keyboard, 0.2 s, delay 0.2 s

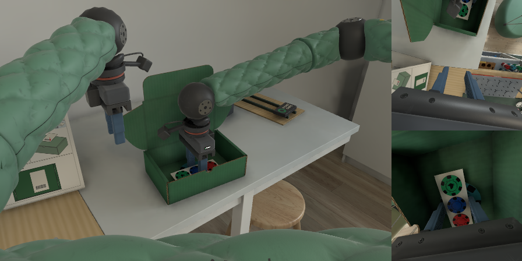R 1 544 684, 0 100 0, -48 0 88, 51. L -169 356 572, -1 100 0, 49 0 -87, 36. Base. Camera 567, 0 52 85, 100 0 0

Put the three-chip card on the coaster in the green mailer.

R> x6
